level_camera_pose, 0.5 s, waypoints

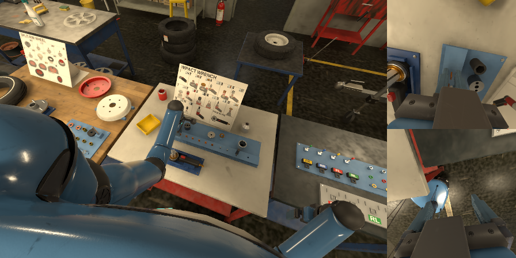R 445 747 53, 0 100 0, 94 0 -34, 94. L -82 812 513, 0 100 0, 35 0 94, 17. Base. Camera 1708, 1 83 55, 100 -1 0
R611687263500600500594500466094 L480703378500600500535500594017 B500500500

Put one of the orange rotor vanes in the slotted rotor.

L480703379500600500535500594000
